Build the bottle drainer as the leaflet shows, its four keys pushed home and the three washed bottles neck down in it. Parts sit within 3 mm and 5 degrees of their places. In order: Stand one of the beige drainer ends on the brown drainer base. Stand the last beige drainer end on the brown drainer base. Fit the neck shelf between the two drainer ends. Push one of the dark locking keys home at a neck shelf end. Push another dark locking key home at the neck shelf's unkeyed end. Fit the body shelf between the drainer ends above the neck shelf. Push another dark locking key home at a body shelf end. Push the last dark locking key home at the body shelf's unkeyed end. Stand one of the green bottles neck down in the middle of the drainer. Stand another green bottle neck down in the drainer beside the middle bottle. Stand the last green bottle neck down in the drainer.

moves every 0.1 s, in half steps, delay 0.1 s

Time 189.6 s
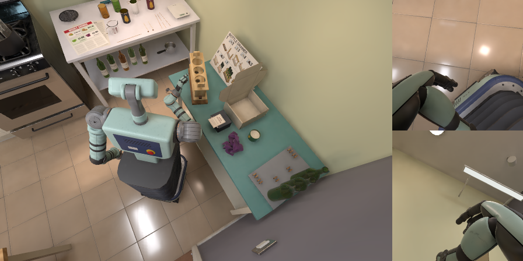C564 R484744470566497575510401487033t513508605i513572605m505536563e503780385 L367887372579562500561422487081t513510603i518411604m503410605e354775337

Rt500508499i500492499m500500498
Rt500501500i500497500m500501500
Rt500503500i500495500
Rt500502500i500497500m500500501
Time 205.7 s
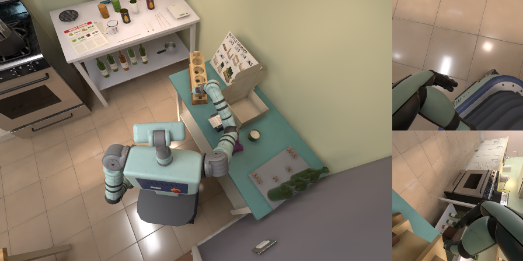C564 R500750450502575566402514486010t512524604i513555605m505538553e554748372 L399887318578562507562422493081t513510603i518411604m503410605e388775281

R553506509e517502490
R542506506
R523502503
R506498499
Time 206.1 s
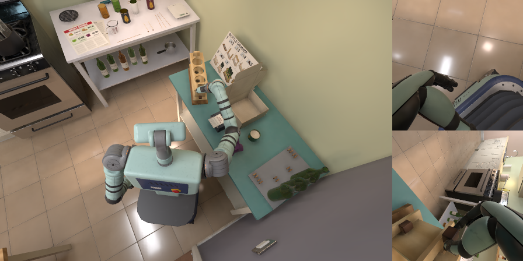C564 R510752453501574567402514487010t512524604i513555605m505538553e557748371 L399887317578562507562422493081t513510603i518411604m503410605e388775281

hold
hold
hold
hold
R501496497
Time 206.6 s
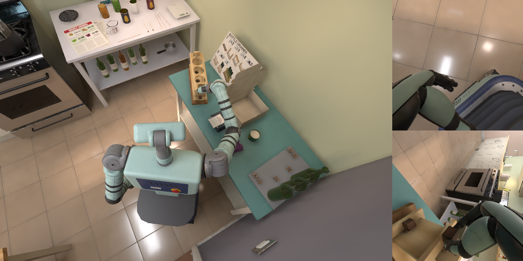C564 R510752453502574567402514487010t512524604i513555605m505538553e557748371 L399887317578562507562422493081t513510603i518411604m503410605e388775281

R503496496
hold
hold
hold
R498504501498502501500
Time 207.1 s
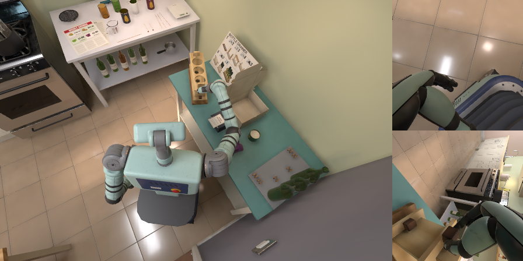C564 R510752453502574567402514487010t512524604i513555605m505538553e557748370 L399887317578562507562422493081t513510603i518411604m503410605e388775281

R497510504497502502500
R497506511
R497500515503500501500
R498498517508500502500
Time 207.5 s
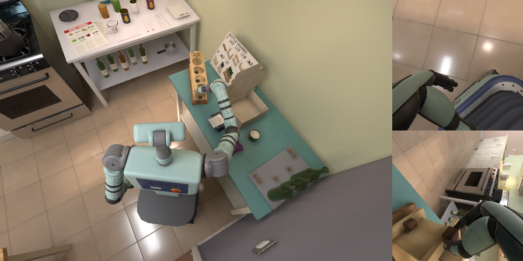C564 R510754455502575566402513487010t512524604i513555605m505538553e555748372 L399887318578562507562422493081t513510603i518411604m503410605e388775281

R500500516510500501500
R499500514509500500500
R498498513
hold
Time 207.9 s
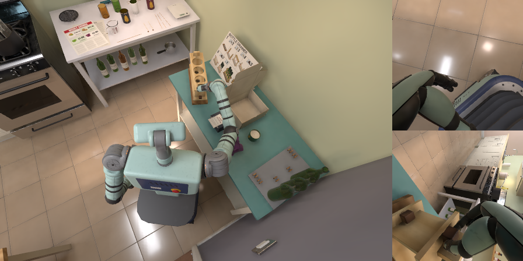C564 R510754459501571570402513488010t512524604i513555605m505538553e553748372 L399887317578562507562422493081t513510603i518411604m503410605e388775281

hold
R499498498
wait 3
Rt501504499i501497499
Rt500501500i500500501
Rt500499500i500501500
Rt500498500i500502500
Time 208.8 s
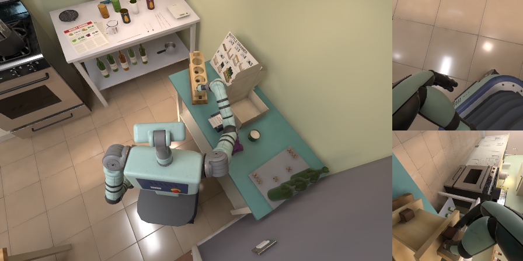C564 R509754460501571570402513488011t512523605i513556605m505538553e553748372 L399887317578562507562422493081t513510603i518411604m503410605e388775281

Rt500498500i500502499
Rt500497500i500503500
Rt500493500i500506500m500499504
Rm500500505
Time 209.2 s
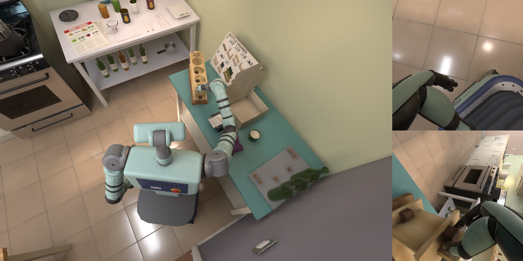C564 R509754460501571570402513488015t512521605i513558605m505538553e553748372 L399887318578562507562422493081t513510603i518411604m503410605e388775281

Ri500504500m500500506
Rm500500505
Rm500500504
Rm500499503
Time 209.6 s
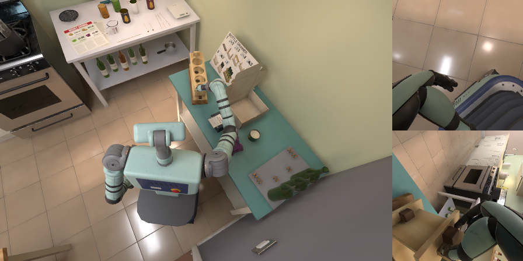C564 R509754460501571570402513488022t512515605i513563605m505537559e553748372 L399887317578562507562422493081t513510603i518411604m503410605e388775281

R501484493
R503464485m500500502
R504456482m500500501
R499456487501500502500
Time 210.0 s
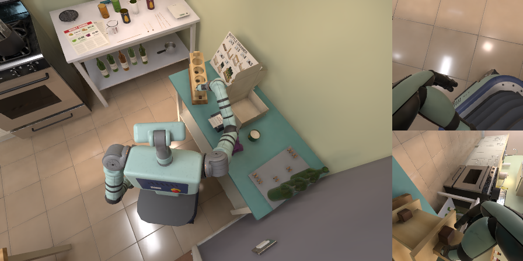C564 R510751458501571571402514488022t512515605i513563605m505536562e555747372 L399887318578562507562422493081t513510603i518411604m503410605e388775281

R501468493
R501484497
hold
hold
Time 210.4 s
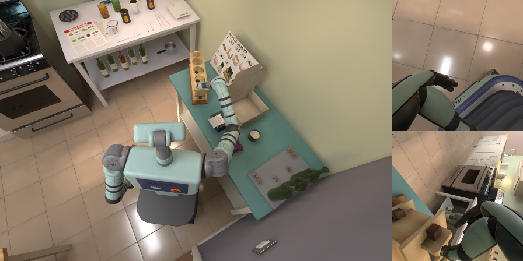C564 R510744457501571571402513488022t512515605i513563605m505537562e556744373 L399887317578562507562422493081t513510603i518411604m503410605e388775281

hold
R495474496t500501500
R491446491
R487422489e497460523
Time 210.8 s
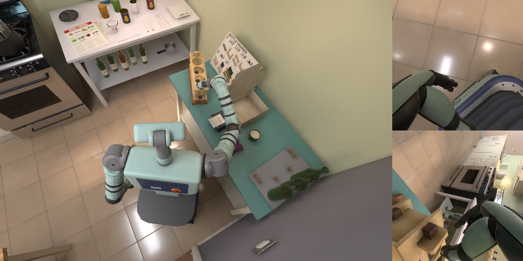C564 R509739456501571571402513488022t512516605i513563605m505537562e557741375 L399887318578562507562422493081t513510603i518411604m503410605e388775281

R485408490
R482402489
R482400487
R484400488
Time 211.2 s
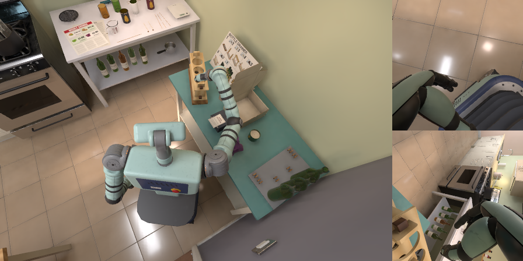C564 R505718454501571571402513488021t512516605i513563605m505537562e556728380 L399887317578562507562422493081t513510603i518411604m503410605e388775281

R484400488
R482400487
R482402489e477430515
R484408488
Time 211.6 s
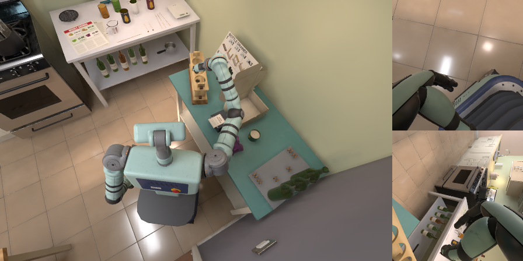C564 R501696452501571571402513488021t512516605i513563605m505537562e552711384 L399887317578562507562422493081t513510603i518411604m503410605e388775281

R487418489
R491438491
R494458494
R498476497
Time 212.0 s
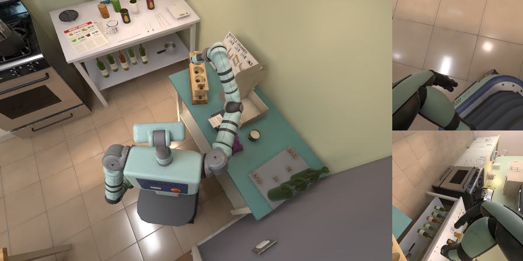C564 R499683451501571571402513488021t512516605i513563605m505537562e549700385 L399887318578562507562422493081t513510603i518411604m503410605e388775282

hold
hold
hold
R509498500501504502500
R539496512502514508500e511516499
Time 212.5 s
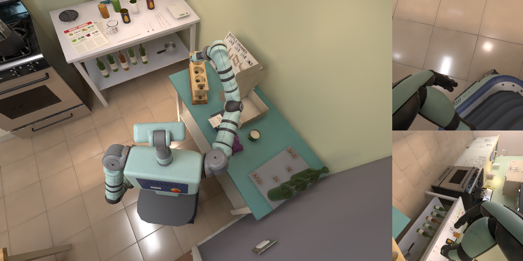C564 R499682451501571571401513489021t512516605i513563605m505537562e549699385 L399887318578562507562422493081t513510603i518411604m503410605e388775281

R595496531504534516500e524532494
R666502547507558526500i500499500e545546486
R734512545510580531500e561560475
R786530523510596534500e567572465
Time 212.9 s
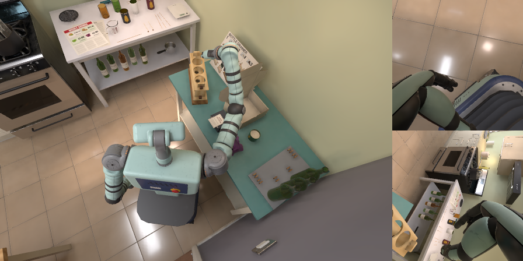C564 R527682459514569571403497522021t512516605i513563605m505537562e558709382 L399887318578562507562422493081t513510603i518411604m503410605e388775281

R809544487509602532500e569572455
R799554449507600526500e563566449
R755552424504588519500e551554451
R684540424501568511500e536538462
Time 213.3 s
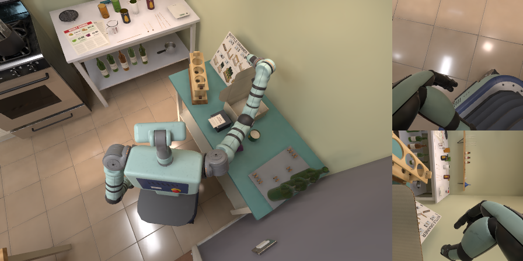C564 R586692456541572556438477575021t512516605i513562605m505537562e569721374 L399887317578562507562422493081t513510603i518411604m503410605e388775281

R601524448500542504500e520524478
R534506479
R504498495
hold
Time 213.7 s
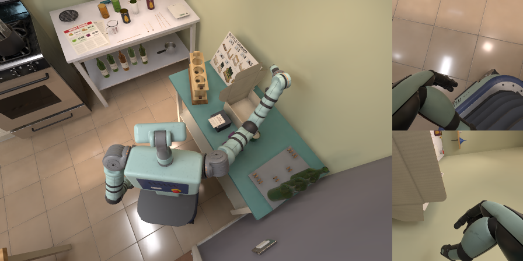C564 R613699445552575541468473591021t512516605i513562605m505537562e575726368 L399887317578562507562422493081t513510603i518411604m503410605e388775282

hold
hold
hold
R496496497
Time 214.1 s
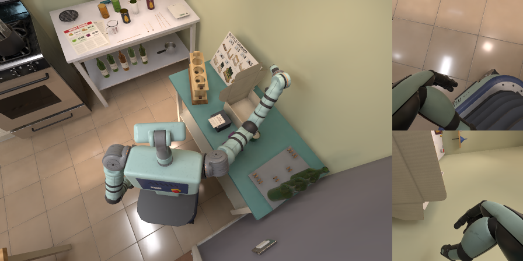C564 R613699445552575540468473591021t512516605i513562605m505537562e575726368 L399887317578562507562422493081t513510603i518411604m503410605e388775282

hold
R496494497
hold
hold
